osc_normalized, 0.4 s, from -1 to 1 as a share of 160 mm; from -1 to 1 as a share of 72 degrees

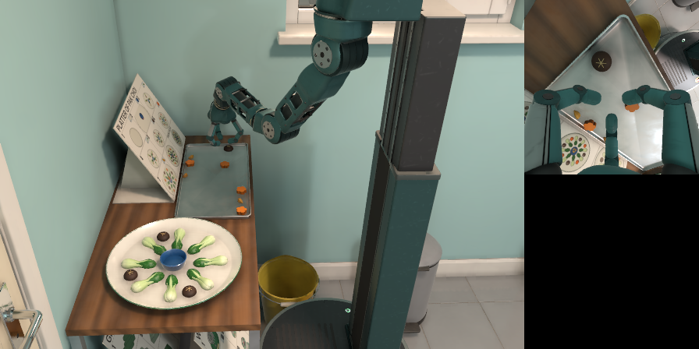R 379 -439 60, 0 1 -100, -37 93 1, 35, tips 0 -26 137, 22 13 137, -22 13 136. Base. Camera 300 1148 935, -3 -84 -54, -100 3 1

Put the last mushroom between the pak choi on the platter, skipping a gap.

[-0.090, -0.265, -0.028, 0.001, 0.003, -0.047, 0.53, 0.000, 0.000, 0.000, 0.000, 0.000, 0.000, 0.000, 0.000, 0.000, 0.000, 0.000, 0.000]
